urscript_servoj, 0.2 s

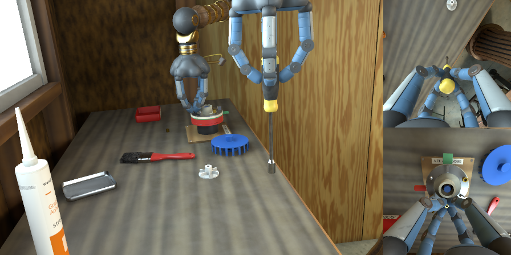R joints 58 69 -97 99 68 -86 3, 670 -319 1047, 0 0 -100, 77 64 0, 5, tips 0 -13 179, 13 0 180, 0 12 179, -14 0 179. L joints 55 100 -98 116 95 -78 127, 617 249 1250, 0 0 -100, -38 -92 0, 26, tips 0 23 177, 22 0 178, 0 -23 178, -21 0 177. Torso joints 565. Base. Camera 863 868 1383, -14 -94 -32, -98 18 -9
servoj([1.0103, 1.2005, -1.7009, 1.7194, 1.1821, -1.4968, 0.0470]) # right
rq_move(248) # right
set_thumb([0.000, -0.013, 0.179]) # right
set_index([0.013, 0.000, 0.180]) # right
set_middle([0.000, 0.012, 0.179]) # right
set_ring([-0.014, 0.000, 0.179]) # right
servoj([0.9559, 1.7486, -1.7170, 2.0172, 1.6647, -1.3580, 2.2157]) # left
rq_move(221) # left
set_thumb([0.000, 0.023, 0.177]) # left
set_index([0.022, 0.000, 0.178]) # left
set_middle([0.000, -0.023, 0.178]) # left
set_ring([-0.021, 0.000, 0.177]) # left
set_torso([0.565])
set_base([0.000, 0.000, 0.0000])

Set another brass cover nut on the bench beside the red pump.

servoj([1.0080, 1.2185, -1.7151, 1.7200, 1.1983, -1.4813, -0.0336]) # right
rq_move(255) # right
set_thumb([0.000, -0.006, 0.176]) # right
set_index([0.002, 0.000, 0.174]) # right
set_middle([0.000, 0.003, 0.174]) # right
set_ring([-0.004, 0.000, 0.174]) # right
rq_move(240) # left
set_thumb([0.000, 0.008, 0.169]) # left
set_index([0.005, -0.002, 0.168]) # left
set_middle([0.001, 0.000, 0.164]) # left
set_ring([-0.005, 0.001, 0.169]) # left
set_base([0.000, 0.000, 0.0003])
